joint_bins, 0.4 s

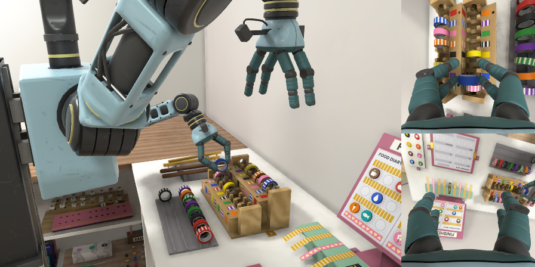R joints -11 133 36 104 -44 95 125, 392 -267 416, 0 0 -100, 0 100 0, 112, tips 19 -66 131, 19 66 131, -19 66 131, -19 -66 131. L joints 31 40 -37 115 65 -75 30, 473 78 136, 25 -56 -79, -90 18 -41, 31, tips 19 24 130, 19 -23 130, -19 -27 131, -19 27 131. Torso joints 709. Base. Camera -15 -735 532, 44 85 -30, 88 -47 -3

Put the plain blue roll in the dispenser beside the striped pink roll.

128 128 128 128 128 128 128 255 128 128 128 128 128 128 128 128 128 128 128 128 122 128 125 124 124 135 124 71 128 128 128 128 128 128 128 128 128 128 128 128 128 128 128 128
